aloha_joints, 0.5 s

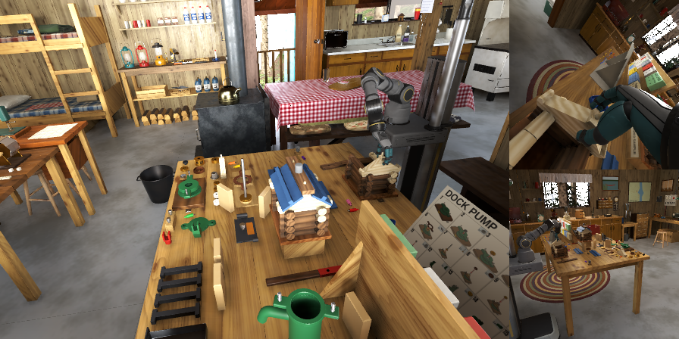R joints -15 61 60 68 -34 44 -29, 393 477 978, 0 -1 -100, -2 100 -1, 45, tips 12 10 104, 18 68 105, 4 68 105. Torso joints 581. Base. Camera 997 1444 1545, -7 -87 -49, -99 11 -6
[-0.265, 1.064, 1.051, 1.185, -0.593, 0.765, -0.508, 0.56, 0.012, 0.010, 0.104, 0.018, 0.068, 0.105, 0.004, 0.068, 0.105, 0.581, 0.000, 0.000, 0.000]

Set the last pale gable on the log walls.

[-0.101, 0.788, 1.119, 1.325, -0.502, 0.829, -0.338, 0.57, 0.013, 0.010, 0.104, 0.018, 0.068, 0.105, 0.004, 0.068, 0.105, 0.581, 0.000, 0.000, 0.000]
